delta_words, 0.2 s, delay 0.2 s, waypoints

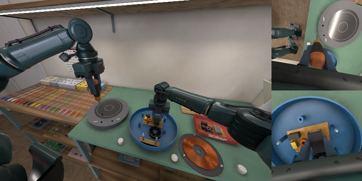R 131 432 393, 0 100 0, 96 0 -29, 34. L -170 196 337, 0 100 0, 25 0 97, 29. Base. Camera 481, 0 51 86, 100 0 0

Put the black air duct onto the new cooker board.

R right 3 down 3 near 2 tipaway 0 close 34 L up 1 tipaway 0 close 29 B500500500
